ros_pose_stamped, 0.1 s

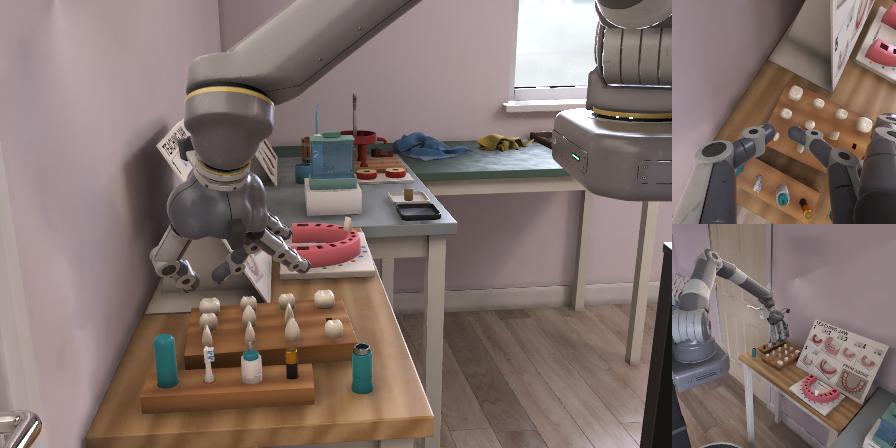R 643 199 124, 26 -47 -85, -83 -56 6, 16, tips 0 -24 175, 30 120 161, 0 15 176, -30 120 161. Base. Camera 410 1018 435, 8 -96 -28, -100 -8 -2
pose: {position: {x: 0.6434, y: 0.1986, z: 0.1241}, orientation: {x: 0.853, y: -0.442, z: 0.232, w: 0.153}}
gripper: {position: 0.0160}
thumb: {thumb_x: 0.0000, thumb_y: -0.0239, thumb_z: 0.1750}
index: {index_x: 0.0303, index_y: 0.1203, index_z: 0.1609}
middle: {middle_x: 0.0000, middle_y: 0.0154, middle_z: 0.1762}
ring: {ring_x: -0.0303, ring_y: 0.1197, ring_z: 0.1614}
base: {forward: 0.0000, left: 0.0000, turn_left: 0.000}

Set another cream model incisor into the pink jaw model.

pose: {position: {x: 0.6468, y: 0.2054, z: 0.1209}, orientation: {x: 0.817, y: -0.508, z: 0.214, w: 0.169}}
gripper: {position: 0.0232}
thumb: {thumb_x: 0.0000, thumb_y: -0.0248, thumb_z: 0.1755}
index: {index_x: 0.0303, index_y: 0.1261, index_z: 0.1562}
middle: {middle_x: 0.0000, middle_y: 0.0218, middle_z: 0.1778}
ring: {ring_x: -0.0303, ring_y: 0.1255, ring_z: 0.1567}
base: {forward: 0.0002, left: 0.0000, turn_left: 0.000}
